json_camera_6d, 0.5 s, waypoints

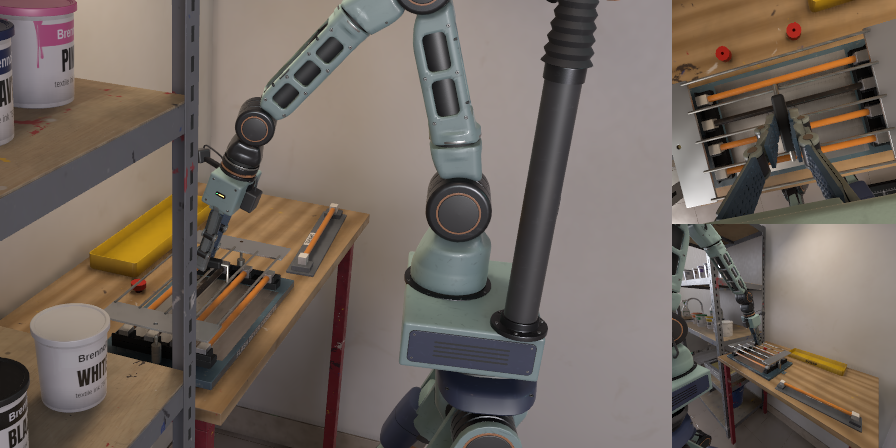R -236 58 1539, -37 81 45, 30 -36 89, 15. Base. Camera 795, 7 -92 -39
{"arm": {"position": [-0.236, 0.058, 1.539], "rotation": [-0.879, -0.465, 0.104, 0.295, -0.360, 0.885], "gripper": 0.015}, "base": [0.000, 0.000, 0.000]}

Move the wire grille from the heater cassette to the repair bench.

{"arm": {"position": [-0.211, -0.019, 1.721], "rotation": [-0.879, -0.466, 0.104, 0.296, -0.360, 0.885], "gripper": 0.000}, "base": [0.000, 0.000, 0.000]}
